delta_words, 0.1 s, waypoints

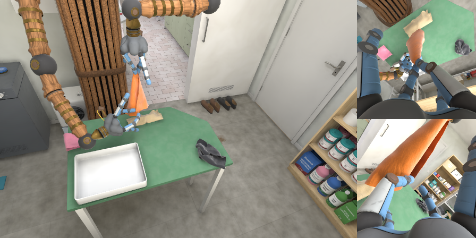R -167 788 813, 74 -13 66, 67 -1 -74, 24, tips 0 -22 179, 146 0 158, 0 22 179, -142 0 161. L -162 561 887, 0 100 0, 79 0 61, 0, tips 0 10 182, 115 0 177, -4 -4 181, -123 0 175. Base. Camera 1860, 7 70 71, 100 -9 0

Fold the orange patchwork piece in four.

R right 3 away 4 cw 1 open 1i500500500m500500500r496500497 L right 1 cw 1t500477486i500500500m503527483r494500496
